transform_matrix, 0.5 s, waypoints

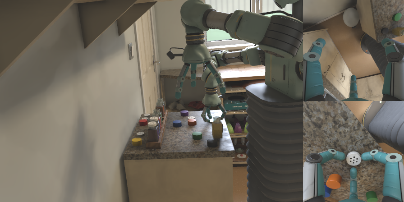R 323 -265 9, 0 0 -100, -9 100 0, 43, tips 0 -30 132, 25 15 132, -25 15 132. L 483 224 317, 0 0 -100, 0 -100 0, 142, tips 0 82 147, 71 -41 147, -71 -41 147. Base. Camera 661 1161 568, -2 -96 -28, -99 5 -10
right matrix: -0.996 -0.087 0.002 0.323 -0.087 0.996 -0.002 -0.265 -0.002 -0.003 -1.000 0.009; gripper: 0.043; thumb: 0.000 -0.030 0.132; index: 0.025 0.015 0.132; middle: -0.025 0.015 0.132
left matrix: 1.000 0.001 -0.002 0.483 0.001 -1.000 -0.001 0.224 -0.002 0.001 -1.000 0.317; gripper: 0.142; thumb: 0.000 0.082 0.147; index: 0.071 -0.041 0.147; middle: -0.071 -0.041 0.147
base: 0.000 0.000 0.000

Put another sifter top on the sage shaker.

right matrix: -0.996 -0.088 -0.001 0.323 -0.088 0.996 -0.001 -0.264 0.001 -0.001 -1.000 -0.001; gripper: 0.045; thumb: 0.000 -0.031 0.132; index: 0.027 0.015 0.132; middle: -0.026 0.015 0.132
left matrix: 1.000 0.001 -0.003 0.483 0.001 -1.000 0.000 0.224 -0.003 0.000 -1.000 0.317
